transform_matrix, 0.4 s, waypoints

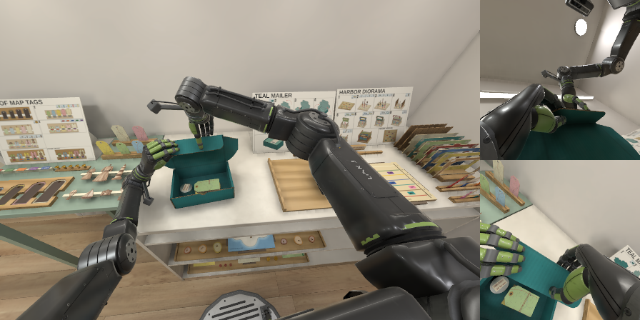R 600 19 1050, -7 0 -100, 100 -5 -7, 43, tips 14 17 125, 21 75 125, 4 75 126, -12 75 122, -27 77 109. L 581 108 1042, 34 -93 16, 37 -2 -93, 0, tips 12 -40 124, 22 -53 124, 5 -53 125, -12 -52 121, -26 -53 109. Base. Camera 104 -18 1405, 71 -16 -69, -22 -98 0
right matrix: 0.047 0.996 -0.071 0.600 0.999 -0.047 -0.001 0.019 -0.005 -0.071 -0.997 1.050; gripper: 0.043; thumb: 0.014 0.017 0.125; index: 0.021 0.075 0.125; middle: 0.004 0.075 0.126; ring: -0.012 0.075 0.122; little: -0.027 0.077 0.109
left matrix: -0.867 0.365 0.340 0.581 -0.374 -0.025 -0.927 0.108 -0.330 -0.931 0.158 1.042; gripper: 0.000; thumb: 0.012 -0.040 0.124; index: 0.022 -0.053 0.124; middle: 0.005 -0.053 0.125; ring: -0.012 -0.052 0.121; little: -0.026 -0.053 0.109
base: 0.000 0.000 0.000

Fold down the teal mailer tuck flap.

right matrix: 0.048 0.997 -0.069 0.600 0.999 -0.048 -0.001 0.020 -0.004 -0.069 -0.998 1.048; gripper: 0.038; thumb: 0.016 0.022 0.124; ring: -0.012 0.076 0.122; little: -0.027 0.076 0.109
left matrix: -0.868 0.362 0.340 0.581 -0.374 -0.027 -0.927 0.109 -0.327 -0.932 0.159 1.041; gripper: 0.009; thumb: 0.012 -0.033 0.125; index: 0.022 -0.060 0.125; middle: 0.005 -0.059 0.125; ring: -0.013 -0.058 0.121; little: -0.025 -0.059 0.109
